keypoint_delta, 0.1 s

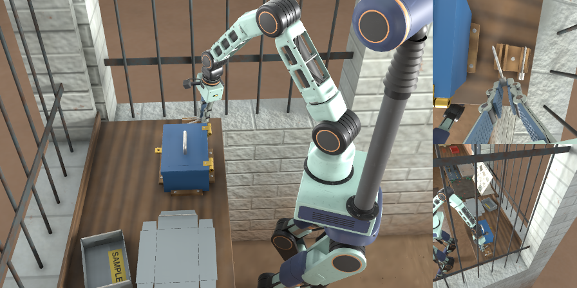R -52 1115 1395, -15 98 14, -42 -19 89, 11. Base. Camera 1186, 0 67 74, 100 1 0

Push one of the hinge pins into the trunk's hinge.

R504493506494499503499504480 B500500500
